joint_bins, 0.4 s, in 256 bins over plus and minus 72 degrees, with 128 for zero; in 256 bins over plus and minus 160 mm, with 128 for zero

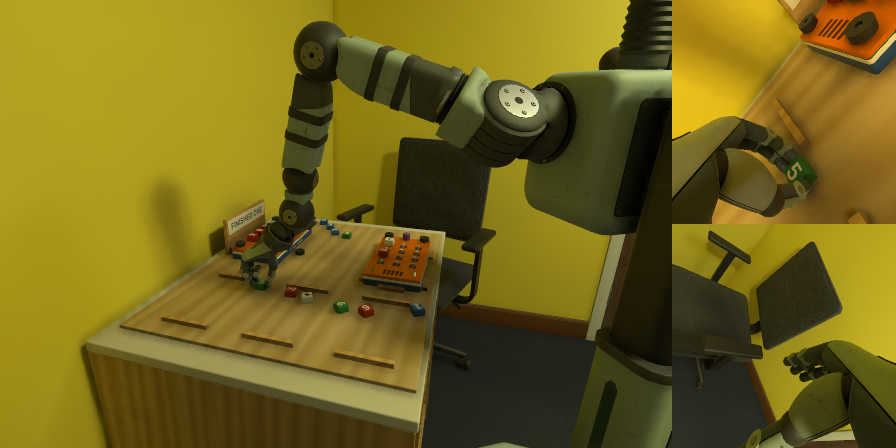R joints 142 53 50 130 66 11 -14, 460 -248 245, 0 0 -100, 100 -10 0, 81, tips 13 -10 103, 18 89 104, 3 90 105, -11 90 102. L joints 136 52 -29 108 9 29 3, 337 574 27, 2 0 -100, -49 -87 -1, 18, tips 13 -25 104, 20 -55 105, 5 -55 105, -9 -34 54. Torso joints 710. Base. Camera -449 585 433, 92 -21 -33, -23 -97 0

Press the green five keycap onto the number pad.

128 128 128 128 128 128 128 255 128 128 128 128 128 128 128 128 128 128 128 128 129 114 147 146 167 128 176 9 128 127 128 128 129 128 128 129 128 128 128 126 128 128 128 128
